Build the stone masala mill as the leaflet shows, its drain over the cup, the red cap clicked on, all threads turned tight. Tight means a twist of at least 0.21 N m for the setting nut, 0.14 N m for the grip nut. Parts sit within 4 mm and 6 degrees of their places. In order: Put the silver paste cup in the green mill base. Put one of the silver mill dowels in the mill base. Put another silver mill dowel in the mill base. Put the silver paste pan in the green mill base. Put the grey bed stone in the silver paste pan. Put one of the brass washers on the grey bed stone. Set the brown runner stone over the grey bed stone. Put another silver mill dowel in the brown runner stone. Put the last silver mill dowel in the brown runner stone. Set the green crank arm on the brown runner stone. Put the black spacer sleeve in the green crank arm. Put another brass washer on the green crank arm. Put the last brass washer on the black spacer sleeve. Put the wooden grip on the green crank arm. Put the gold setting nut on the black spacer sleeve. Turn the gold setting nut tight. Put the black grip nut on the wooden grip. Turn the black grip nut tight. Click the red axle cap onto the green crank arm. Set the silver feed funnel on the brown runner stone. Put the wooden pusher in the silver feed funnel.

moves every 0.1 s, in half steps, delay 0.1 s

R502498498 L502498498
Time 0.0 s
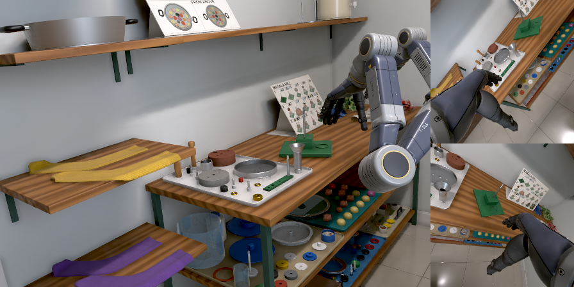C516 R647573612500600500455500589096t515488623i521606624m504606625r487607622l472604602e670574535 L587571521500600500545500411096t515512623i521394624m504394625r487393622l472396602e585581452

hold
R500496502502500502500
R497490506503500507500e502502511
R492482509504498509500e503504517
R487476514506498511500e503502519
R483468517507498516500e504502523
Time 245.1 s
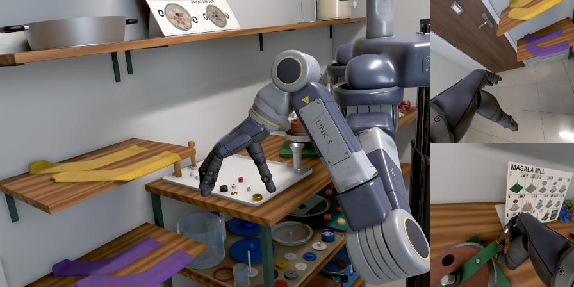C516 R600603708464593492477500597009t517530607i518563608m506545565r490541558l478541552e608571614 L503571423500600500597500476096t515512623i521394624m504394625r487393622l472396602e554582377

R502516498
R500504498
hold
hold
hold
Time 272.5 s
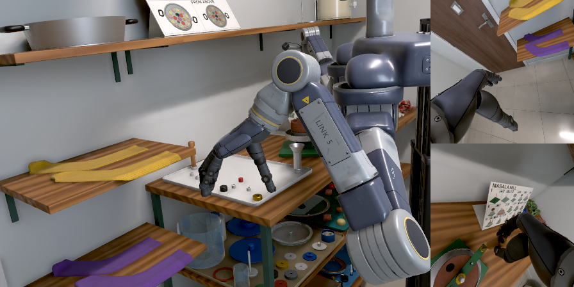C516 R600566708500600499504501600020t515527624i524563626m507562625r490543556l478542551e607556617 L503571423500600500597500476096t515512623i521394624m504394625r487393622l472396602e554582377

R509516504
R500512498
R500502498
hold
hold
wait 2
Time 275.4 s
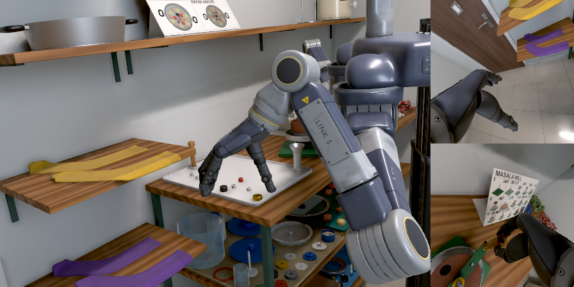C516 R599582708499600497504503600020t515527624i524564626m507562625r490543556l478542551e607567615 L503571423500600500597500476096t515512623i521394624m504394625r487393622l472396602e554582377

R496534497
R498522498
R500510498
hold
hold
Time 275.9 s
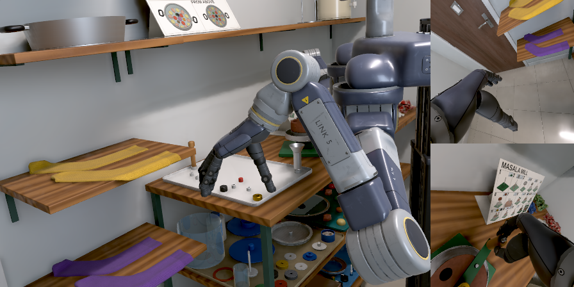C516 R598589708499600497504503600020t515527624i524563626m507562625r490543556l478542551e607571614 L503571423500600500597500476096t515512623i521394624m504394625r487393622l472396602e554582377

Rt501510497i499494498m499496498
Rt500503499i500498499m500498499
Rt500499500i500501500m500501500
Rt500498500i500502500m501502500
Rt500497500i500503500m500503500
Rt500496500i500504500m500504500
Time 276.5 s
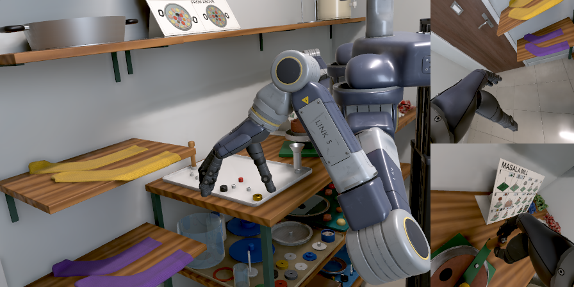C516 R598589708499600497504503600025t515525624i524565626m507564625r490543556l478542551e607571614 L503571423500600500597500476096t515512623i521394624m504394625r487393622l472396602e554582377

Rt500496500i500507500m500508500r500500503l500499504
R503496496t500498500m500506500r500499504l500499503
R503484496r500498507l501498506
R502472498r500499504l500500503
R500460498r500501503l500500503
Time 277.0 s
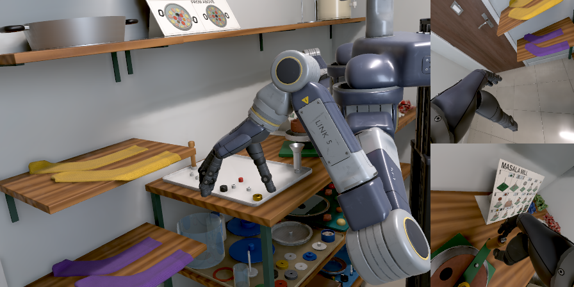C516 R598586708499600497504503600036t515521624i524573626m507572625r490541562l478540557e607569615 L503571423500600500597500476096t515512623i521394624m504394625r487393622l472396602e554582377

R500456498r500500502
R500462498r500500502
R503472496l501500501
R502484498r500499501
R502494498r500499501
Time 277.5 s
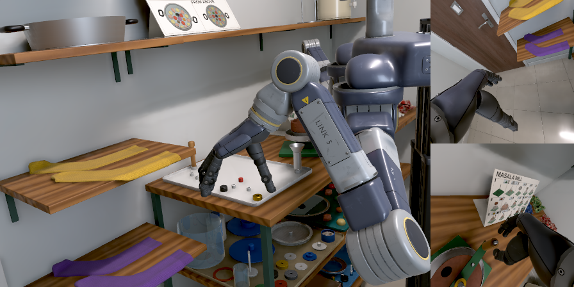C516 R598578708499600497504503600036t515521624i524573626m507572625r490541565l479540558e606563616 L503571423500600500597500476096t515512623i521394624m504394625r487393622l472396602e554582377

Rr500499501l500499501
hold
Re510496500
Re523492498
R504496499e531486498
Re531484498
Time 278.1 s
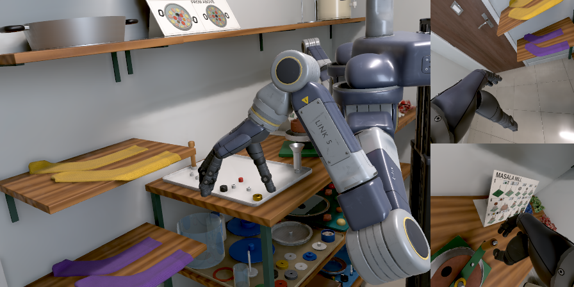C516 R598578708500600497504503600036t515521624i524573626m507572625r490540566l478539559e611562616 L503571423500600500597500476096t515512623i521394624m504394625r487393622l472396602e554582377

Re533482496
Re531480496
Re529478495
Re530476493
Re527472495
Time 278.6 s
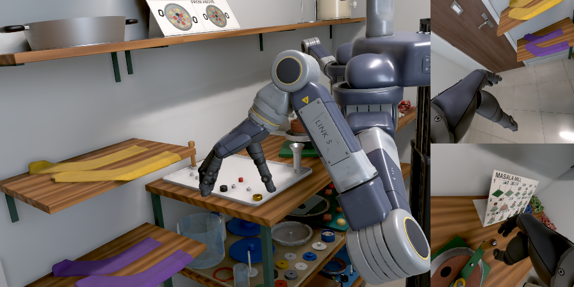C516 R598578708500600497504503600036t515521624i524573626m507572625r490540566l478539559e619556615 L503571423500600500597500476096t515512623i521394624m504394625r487393622l472396602e554582377

Re523470496
Re521472494
Re521468494
Re518468493 Le500502500
hold
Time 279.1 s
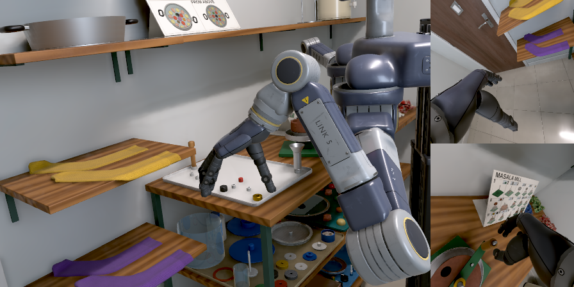C516 R598578708500600497504503600036t515521624i524573626m507572625r490540566l478539559e625547613 L503571423500600500597500476096t515512623i521394624m504394625r487393622l472396602e554582377

hold
hold
R502492498e502490500 L502494498e500494500
R503480496e502478500 L502482498e500480500
R503468496e500468500 L501470496e502468500
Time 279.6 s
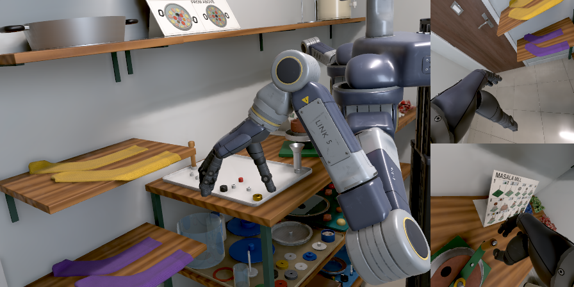C516 R598577708499600497504503600036t515521624i524573626m507572625r490540566l478539559e625545613 L503570423500600500597500476096t515512623i521394624m504394625r487393622l472396602e554580377

R500466498e500468500 L501468496e502468500
R500478498e500480500 L502480498e502480500
L502494498e500494500
hold
hold
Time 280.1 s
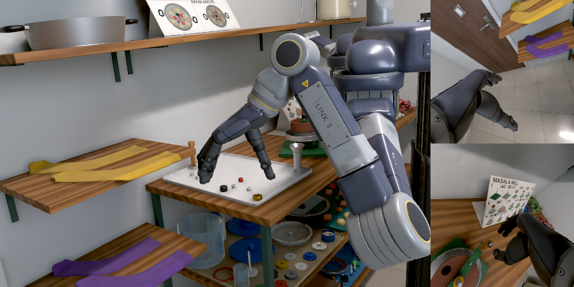C516 R598572708499600497504503600036t515521624i524573626m507572625r490540566l478539559e625540613 L503565423500600500597500476096t515512623i521394624m504394625r487393622l472396602e554575377

hold
hold
B498498499
B492491497
B484481493
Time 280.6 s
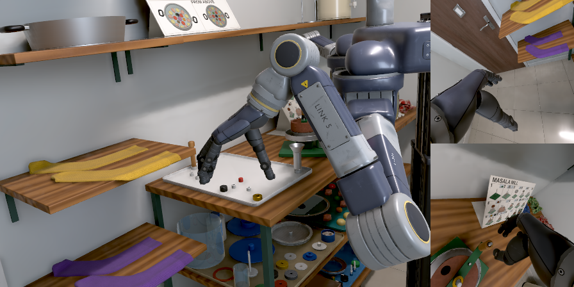C516 R601571709500600497504503600036t515521624i524573626m507572625r490540566l478539559e627540614 L505566424501600500597499475096t515512623i521394624m504394625r487393622l472396602e555575378

B477471490
B470463487
B465457485
R504502503 B462454484
B461452483
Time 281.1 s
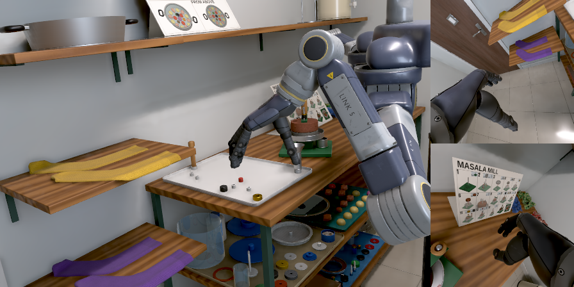C516 R638572727499600497510504599036t515521624i524573626m507572625r490540566l478539559e655540628 L526565448500600500595500470096t515512623i521394624m504394625r487393622l472396602e571575396

B461453483
B463456484
B468461486
B474468489
B480476492
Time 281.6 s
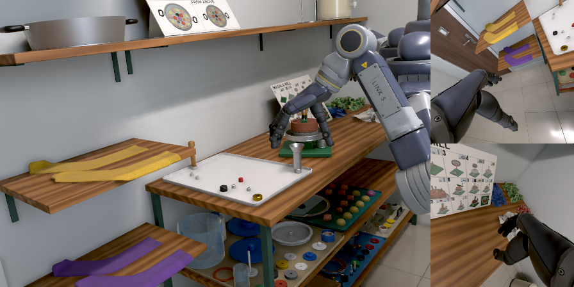C516 R674572741499600496515504599036t515521624i524573626m507572625r490540566l478539559e687540642 L548564468500600500594500465096t515512623i521394624m504394625r487393622l472396602e590575415

B488486495
hold
hold
hold
hold
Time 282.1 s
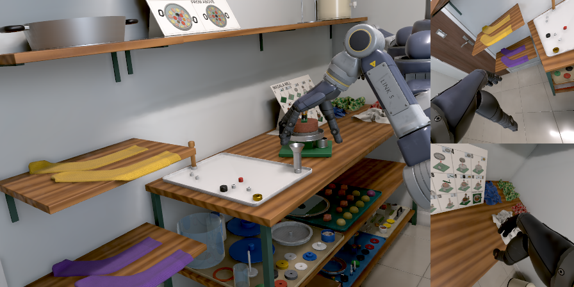C516 R676571742499600497516503599036t515521624i524573626m507572625r490540566l478539559e693540644 L548565469501600500593499464096t515512623i521394624m504394625r487393622l472396602e594575418

hold
hold
hold
hold
R487496481500492500500t500498500i500501500m500502500
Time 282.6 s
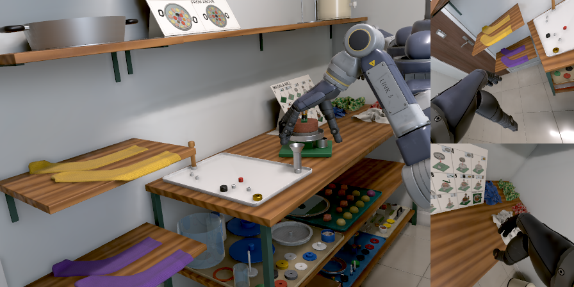C516 R677572742499600497516503599036t515521624i524573626m507572625r490540566l478539559e692540644 L549565470500600500593500464096t515512623i521394624m504394625r487393622l472396602e593575418

R472496462500482500500t500497500i500503500m500504500
R457500443502472500500
R442504426500464500500
R430506414500460500500e540528469
R424510407500458502500e527550472
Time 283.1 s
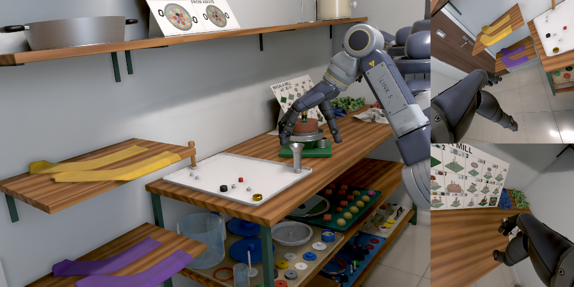C516 R664572726501600498488502599042t515518624i524576626m507576625r490540566l478539559e703547637 L549565470500600500593500464096t515512623i521394624m504394625r487393622l472396602e593575418

R422512404500458502500e501582484
R422512406500460500500e477596494
R422514406498462500500e458600498
R422516406498462502500e443598500
R424516407498462502500e440584497
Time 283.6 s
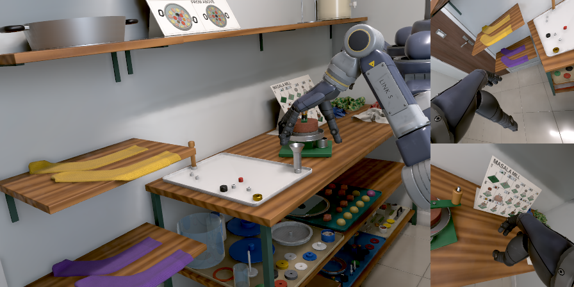C516 R642576700501600498452502588042t515518624i524576626m507576625r490540566l478539559e696572634 L549565470500600500593500464096t515512623i521394624m504394625r487393622l472396602e593575418

R424518405498464500500
R422518404498464500500
R422518406500464500500
R424518407500464500500
R424520407498464500500e476520498
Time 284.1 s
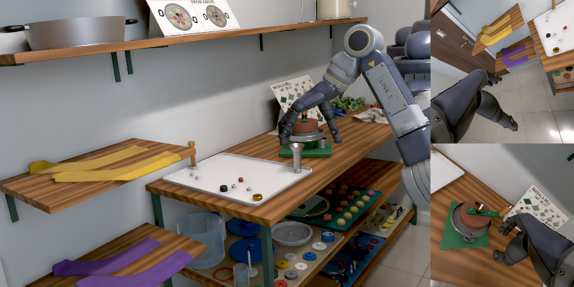C516 R618582672502600499424502564042t515518624i524576626m507576625r490540566l478539559e687584632 L549565470500600500593500464096t515512623i521394624m504394625r487393622l472396602e593575418

R424520407498464502500e476516500
R424520407500466502500e473514503
R425520409500466502500e472508507
R425520407498466502500e468506510
R425520407498466502500e457508512
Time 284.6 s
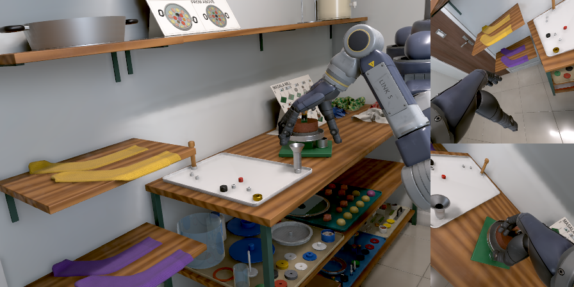C516 R597588647501600499407502536042t515518624i524576626m507576625r490540566l478539559e679587633 L549565470500600500593500464096t515512623i521394624m504394625r487393622l472396602e593575418

R425522409500466500500e449508513
R425524409500466500500e445506512
R425524409500468502500e441506510
R427524409500468502500e437504509
R427524409500466502500e430506504
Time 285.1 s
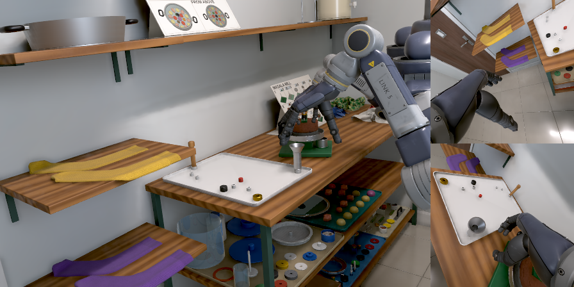C516 R577594624502600500400502508042t515518624i524576626m507576625r490540566l478539559e663589637 L549565470500600500593500464096t515512623i521394624m504394625r487393622l472396602e593575418

R425526411500466502500e423510496
R425526409500466502500
R427528409500468502500
R427530411500468502500
R427532411500466502500
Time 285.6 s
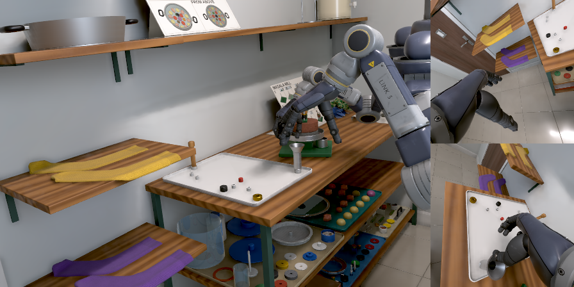C516 R556602599501600500403501476042t515518624i524576626m507576625r490540566l478539559e641589635 L549565470500600500593500464096t515512623i521394624m504394625r487393622l472396602e593575418

R429532412500466502500e424488484
R428534414499466504500e424484480
R428538416499466504500e424486472
R428544416498466502500
R432546418498466502500
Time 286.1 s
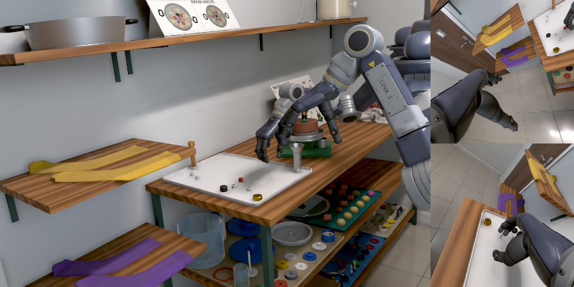C516 R534614572501600500418501442042t515518624i524576626m507576625r490540566l478539559e619585628 L549565469500600500593500464096t515512623i521394624m504394625r487393622l472396602e593575418

R440552430499472504500
R449554444499480504500
R466546461500490502500
R481534480500496502500
R493520495
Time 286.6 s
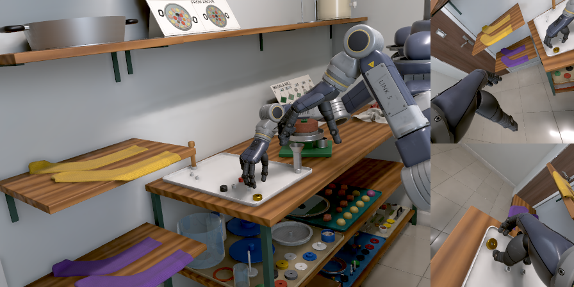C516 R523626560501600500427501432042t515518624i524576626m507576625r490540566l478539559e607585617 L549565469500600500593500464096t515512623i521394624m504394625r487393622l472396602e593575418

hold
hold
hold
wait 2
R502498502
R503498505
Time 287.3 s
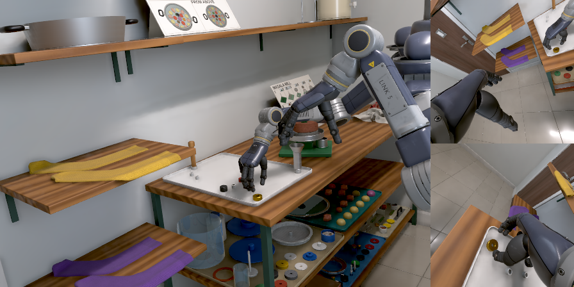C516 R523627560500600500427500432042t515518624i524576626m507576625r490540566l478539559e608585617 L549565469501600500593500464096t515512623i521394624m504394625r487393622l472396602e594575418

hold
hold
hold
R502514500e502500500
R502528502e504504499
R502532502
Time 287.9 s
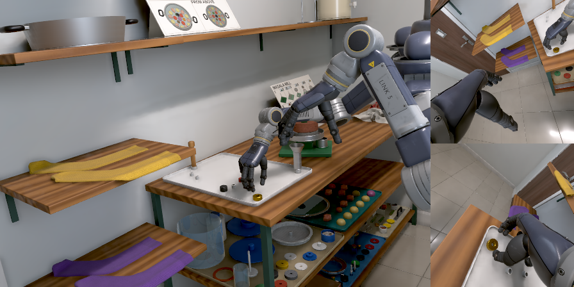C516 R523630560500600500427500432042t515518624i524576626m507576625r490540566l478539559e608586617 L549565469501600500593500464096t515512623i521394624m504394625r487393622l472396602e594575418

R504528501
R504526501
R502524500
R502514500
hold
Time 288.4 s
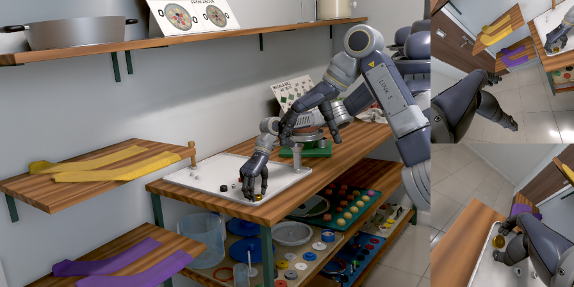C516 R523637560500600500427500432042t515518624i524576626m507576625r490540566l478539559e609588615 L549565469500600500593500464096t515512623i521394624m504394625r487393622l472396602e594575418

hold
Rt500504500i500495500m500496500
Rt500505500i500494500m500495500
Rt500505500i500494500m500495500
Rt500504500i500494500m500495500
Rt500503500i500494500m500495500
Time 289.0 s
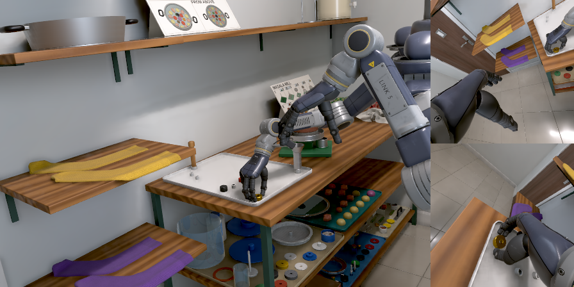C516 R523637560500600500427500432030t515524624i524568626m506570625r490540566l478539559e610588615 L549565469500600500593500464096t515512623i521394624m504394625r487393622l472396602e594575418

Rt500503500i500494500m500495500
Rt500499500i500499500m500495500
Rt500503499i499497499m500499499
Rt501508499i499496499m500498499r500500498l501500499
Rt501513497i499494498m500497498r500500497l501500497
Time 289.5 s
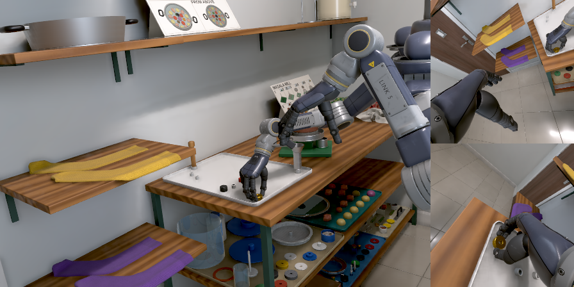C516 R523637560500600500427500432027t515524624i524565626m507566625r490540566l478539559e609588615 L549565469500600500593500464096t515512623i521394624m504394625r487393622l472396602e594575418

Rm499496498r500500497
Rt501512497i499493498m499494498r500500497l501500497
Rr500500497
Rt501511498r500500497l501501498
Rr500500497l500500498
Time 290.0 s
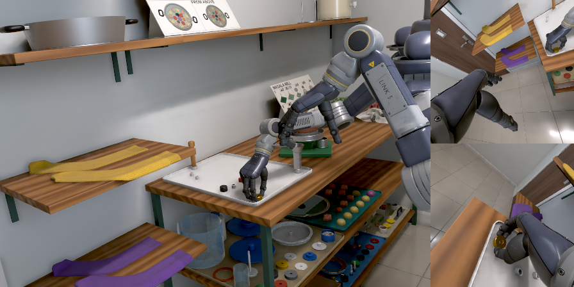C516 R523637560500600500427500432025t515525624i524564625m506566625r490540560l479539555e610588615 L549565469500600500593500464096t515512623i521394624m504394625r487393622l472396602e594575418

R504496503
R505482507r500501498l500500498
R509464516
R523454539
R538450562t501512497r499501499l500501499
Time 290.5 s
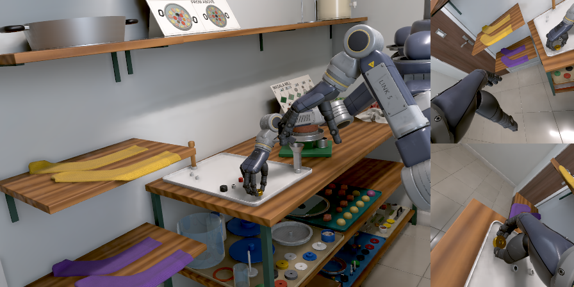C516 R525630565500600500427500432024t515525624i524564625m506566625r490541558l479540552e612588619 L548565469501600500593500464096t515512623i521394624m504394625r487393622l472396602e594575418

R546448582e548494551
R552446593498500500500e553492552
R556446596r500501499l500501499e558492547
R558446596e555490543
R557448598e554488538
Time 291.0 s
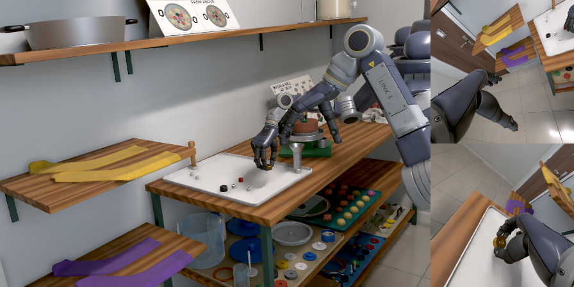C516 R541615592499600500426499432024t515525624i524564625m506566625r490542556l478541551e627586632 L549565469501600500593500464096t515512623i521394624m504394625r487393622l472396602e594575418

R555448598e553486534
R555448598e549482531
R557450600e548482529
R557452600e546478529
R557452598
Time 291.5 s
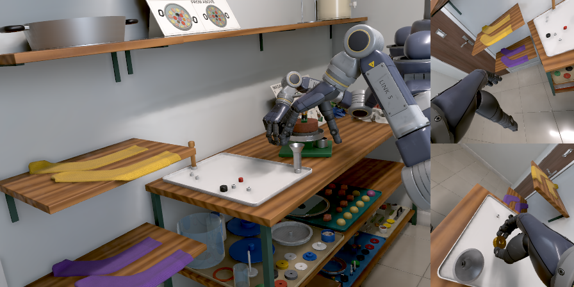C516 R556601619499600500427499432024t515525624i524564625m506566625r490542556l478541551e642582640 L549565470500600500593500464096t515512623i521394624m504394625r487393622l472396602e594575418

R557452600
R557454600
R557454600e533466522
R557456600e530460524
R557458600e527460521
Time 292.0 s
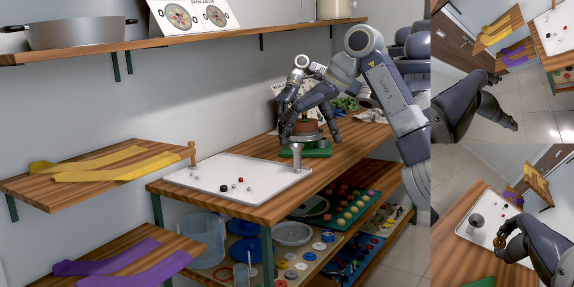C516 R570590644500600500427499432024t515525624i524564625m506566625r490542556l478541551e652574646 L549565470500600500593500464096t515512623i521394624m504394625r487393622l472396602e593575418

R557458598e521458518
R557460600e517454517
R557466600e511452516
R556474596e507452516
R553482587
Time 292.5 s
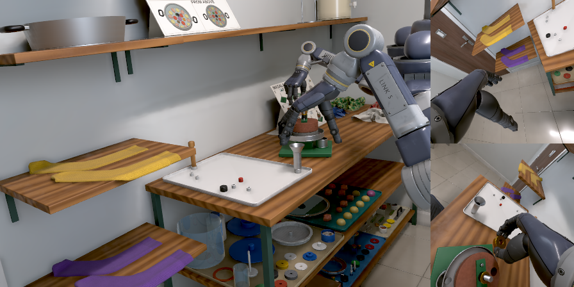C516 R585581671500600499427499432024t515525624i524564625m506566625r490542556l478541551e657562651 L549565470500600500593500464096t515512623i521394624m504394625r487393622l472396602e594575418

R541498566
R527512543
R513520521
R503520505
R500512498
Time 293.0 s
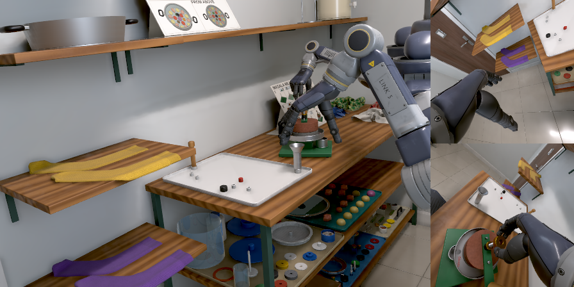C516 R592584683500600499427500432024t515525624i524564625m506566625r490542556l478541551e657559652 L549565470500600500593500464096t515512623i521394624m504394625r487393622l472396602e593575418

hold
hold
R502498498
hold
hold
R501498496
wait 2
